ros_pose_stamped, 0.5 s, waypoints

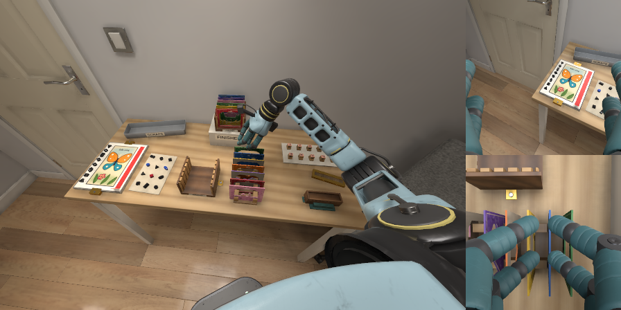R 515 -252 976, 20 40 -89, 87 -49 -2, 7, tips 19 -11 131, 19 12 131, -19 12 131, -19 -11 131. L 413 403 1244, 93 -4 -36, -4 -100 1, 112, tips 19 66 131, 19 -66 131, -19 -66 131, -19 66 131. Base. Head -24 49. Camera 124 -31 1419, 60 -27 -75, -41 -91 0
right_pose: {position: {x: 0.5153, y: -0.2524, z: 0.9758}, orientation: {x: -0.842, y: -0.488, z: -0.193, w: 0.125}}
right_gripper: {position: 0.0069}
right_thumb: {thumb_x: 0.0186, thumb_y: -0.0113, thumb_z: 0.1312}
right_index: {index_x: 0.0186, index_y: 0.0118, index_z: 0.1311}
right_middle: {middle_x: -0.0186, middle_y: 0.0118, middle_z: 0.1311}
right_ring: {ring_x: -0.0186, ring_y: -0.0114, ring_z: 0.1311}
left_pose: {position: {x: 0.4129, y: 0.4033, z: 1.2439}, orientation: {x: 0.824, y: -0.014, z: 0.566, w: 0.016}}
left_gripper: {position: 0.1117}
left_thumb: {thumb_x: 0.0186, thumb_y: 0.0661, thumb_z: 0.1310}
left_index: {index_x: 0.0186, index_y: -0.0661, index_z: 0.1310}
left_middle: {middle_x: -0.0186, middle_y: -0.0661, middle_z: 0.1310}
left_ring: {ring_x: -0.0186, ring_y: 0.0662, ring_z: 0.1310}
base: {forward: 0.0000, left: 0.0000, turn_left: 0.000}
head: {pan: -0.418, tilt: 0.854}

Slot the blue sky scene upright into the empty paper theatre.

right_pose: {position: {x: 0.5175, y: -0.2611, z: 0.9182}, orientation: {x: -0.844, y: -0.490, z: -0.188, w: 0.108}}
right_gripper: {position: 0.0071}
right_thumb: {thumb_x: 0.0186, thumb_y: -0.0111, thumb_z: 0.1313}
right_index: {index_x: 0.0186, index_y: 0.0120, index_z: 0.1314}
right_middle: {middle_x: -0.0186, middle_y: 0.0120, middle_z: 0.1314}
right_ring: {ring_x: -0.0186, ring_y: -0.0111, ring_z: 0.1314}
left_pose: {position: {x: 0.4130, y: 0.4033, z: 1.2438}, orientation: {x: 0.824, y: -0.014, z: 0.566, w: 0.016}}
base: {forward: -0.0002, left: -0.0002, turn_left: 0.000}
head: {pan: -0.416, tilt: 0.854}
